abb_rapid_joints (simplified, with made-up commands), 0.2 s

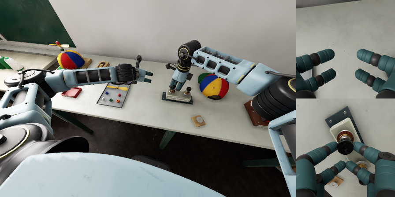R joints 92 10 -96 65 -86 86 -104, 545 -21 109, 0 0 -100, 94 -35 0, 21, tips 19 -19 131, 19 18 131, -19 7 127, -19 -7 127. L joints 71 60 -82 122 -147 63 -22, 563 188 134, 76 -8 -65, -10 -100 0, 30, tips 19 23 109, 19 -23 109, -19 -23 109, -19 23 109. Torso joints 675. Base. Head 17 54. Camera 125 22 545, 55 17 -81, 30 -96 0
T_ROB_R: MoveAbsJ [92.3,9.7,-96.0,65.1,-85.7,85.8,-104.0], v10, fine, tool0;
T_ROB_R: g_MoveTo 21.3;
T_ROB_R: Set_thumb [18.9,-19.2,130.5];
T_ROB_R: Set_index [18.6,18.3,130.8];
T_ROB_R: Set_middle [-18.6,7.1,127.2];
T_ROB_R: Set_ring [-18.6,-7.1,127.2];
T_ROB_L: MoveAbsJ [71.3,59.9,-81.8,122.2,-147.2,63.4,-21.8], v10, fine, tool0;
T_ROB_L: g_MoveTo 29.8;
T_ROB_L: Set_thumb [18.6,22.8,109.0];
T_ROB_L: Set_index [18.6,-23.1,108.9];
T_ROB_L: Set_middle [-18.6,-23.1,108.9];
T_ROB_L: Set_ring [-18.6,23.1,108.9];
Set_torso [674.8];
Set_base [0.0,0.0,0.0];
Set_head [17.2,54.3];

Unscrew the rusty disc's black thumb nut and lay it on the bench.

T_ROB_R: MoveAbsJ [91.6,7.7,-95.1,60.4,-86.2,86.5,-144.3], v100, fine, tool0;
T_ROB_R: g_MoveTo 6.8;
T_ROB_R: Set_thumb [18.8,-11.9,128.8];
T_ROB_R: Set_index [18.6,4.8,125.9];
T_ROB_R: Set_middle [-18.6,6.0,126.8];
T_ROB_R: Set_ring [-18.6,-6.0,126.8];
T_ROB_L: g_MoveTo 30.0;
T_ROB_L: Set_thumb [18.6,23.0,109.1];
T_ROB_L: Set_index [18.6,-23.6,108.8];
T_ROB_L: Set_middle [-18.6,-23.6,108.8];
T_ROB_L: Set_ring [-18.6,23.5,108.8];
Set_base [0.1,0.0,0.0];
Set_head [17.1,54.1];
